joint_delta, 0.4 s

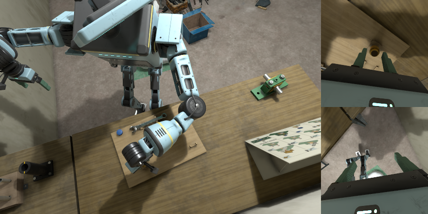R joints 139 77 -80 127 112 -110 54, 353 -356 247, 0 0 -100, 0 -100 0, 110. L joints 102 27 -66 77 72 -102 97, 603 186 70, 1 0 -100, 79 -62 1, 44. Torso joints 385. Base. Camera 705 358 973, -40 -14 -91, -16 98 -8

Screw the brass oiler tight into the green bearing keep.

L482499496496487518496500 B500500500
